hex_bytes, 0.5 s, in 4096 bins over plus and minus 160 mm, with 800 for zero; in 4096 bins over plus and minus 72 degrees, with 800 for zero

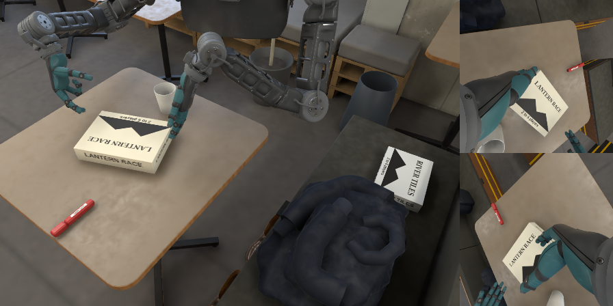R -426 637 849, 88 32 -35, -42 86 -28, 95, tips 17 -7 124, 23 102 125, 6 103 125, -10 40 67. L -207 628 789, -94 32 10, -24 -86 45, 29, tips 55 -104 74, 27 -144 97, 4 -153 102, -18 -145 97. Base. Camera 1507, 0 72 69, 100 0 0

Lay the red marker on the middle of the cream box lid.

A3991292A82D6455BD7268048AC7FE7FE7438017FF73980180080080083B852780800800800B39800800800800800800800800800800800800800800800
